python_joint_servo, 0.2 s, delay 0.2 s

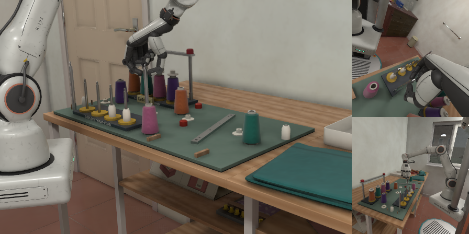R joints -30 21 88 -6 113 -164, 423 325 170, 0 0 -100, -88 47 0, 5, tips 24 48 155, 25 85 156, 9 62 105, -14 57 94, -30 56 85. Torso joints 424. Base. Camera 281 -1173 466, 15 95 -28, 99 -16 -3
arm.servo_j([-0.517, 0.369, 1.541, -0.105, 1.965, -2.864])
arm.gripper.move(0.005)
arm.move_thumb(0.024, 0.048, 0.155)
arm.move_index(0.025, 0.085, 0.156)
arm.move_middle(0.009, 0.062, 0.105)
arm.move_ring(-0.014, 0.057, 0.094)
arm.move_little(-0.030, 0.056, 0.085)
torso.move(0.424)
base.move(0.000, 0.000, 0.000)

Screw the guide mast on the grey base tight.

arm.servo_j([-0.521, 0.372, 1.538, -0.110, 1.965, -2.856])
arm.gripper.move(0.002)
arm.move_thumb(0.024, 0.051, 0.154)
arm.move_index(0.025, 0.083, 0.156)
arm.move_little(-0.030, 0.056, 0.084)
